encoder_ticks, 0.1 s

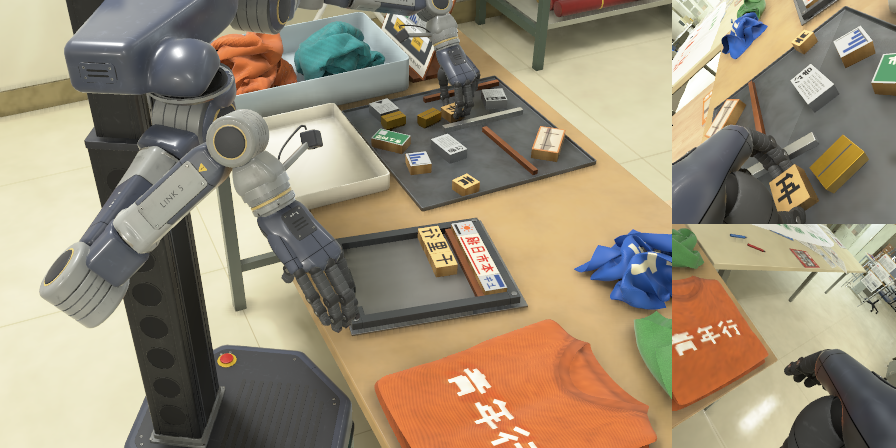R joints 107 70 -54 128 66 -104 38, 302 -439 266, 0 0 -100, 82 -57 0, 96, tips 15 -12 123, 21 106 124, 4 106 125, -13 107 122, -28 104 102. L joints 80 74 -98 53 120 -70 -90, 441 500 28, 0 0 -100, -60 80 0, 36, tips 15 -21 124, 23 -72 125, 6 -71 125, -9 -40 61, -21 -40 55. Torso joints 554. Base. Camera 497 -1331 1063, -15 79 -60, 99 16 -4
3261,2842,1438,3503,2803,870,2477,96,15,-12,123,21,106,124,4,106,125,-13,107,122,-28,104,102,2957,2891,932,2654,3419,1255,1025,36,15,-21,124,23,-72,125,6,-71,125,-9,-40,61,-21,-40,55,554,0,0,2048

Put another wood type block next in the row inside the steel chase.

3261,2841,1438,3503,2803,870,2477,96,15,-12,123,21,106,124,4,106,125,-13,107,122,-28,104,102,2961,2897,935,2663,3418,1252,1033,21,16,-32,122,23,-66,124,6,-65,123,-10,-40,59,-21,-40,53,554,0,0,2048
